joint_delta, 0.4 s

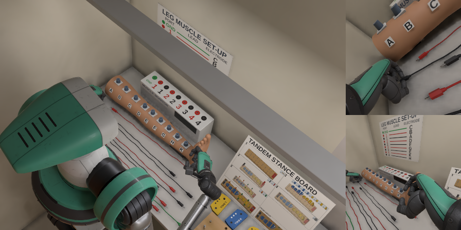R joints -13 24 6 122 74 -63 -6, 378 -132 1049, -5 69 -73, 91 33 25, 11, tips 17 29 106, 18 65 108, 6 43 74, -10 40 66, -22 39 60. L joints -12 22 26 86 44 -52 -33, 371 481 825, 0 0 -100, -100 -1 0, 1, tips 18 -34 105, 19 -57 107, 6 -43 69, -9 -40 62, -21 -40 55. Torso joints 417. Base. Camera -256 -584 2420, 44 38 -81, 71 -70 6

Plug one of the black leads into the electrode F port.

R505503493520480497526500t500500500i500500499m500500500r500500499l500500500 L485504548603575365567500t500495498i501506498m500500495r500500497l500500497 B500500500
